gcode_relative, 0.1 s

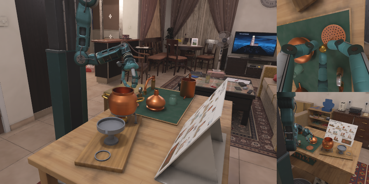R 368 32 136, 28 -25 -93, -70 61 -38, 22, tips 0 -19 152, 17 10 152, -17 10 152. Base. Camera 859 -862 453, -42 84 -33, 89 46 4

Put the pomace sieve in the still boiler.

G91 G1 X0.0 Y0.0 Z0.0 A0.0 B0.0 C0.0 S13.9
M100 (thumb) 0.0 2.0 0.0
